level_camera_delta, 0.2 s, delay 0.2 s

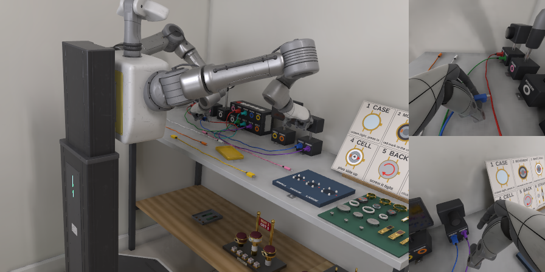R 400 509 1692, 6 81 58, 99 0 -10, 22, tips 15 24 122, 17 77 124, 7 47 80, -11 44 71. L 40 629 2114, 34 81 47, 81 0 -59, 0, tips 18 -39 123, 19 -61 124, 7 -48 70, -11 -45 62. Base. Camera 655, 2 32 95, 100 -6 0

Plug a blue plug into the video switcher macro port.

R500500500500500500499t500500500m500500500r500500500 L500519501501500500501t501495498i501506498m500500500r500501501 B500500500
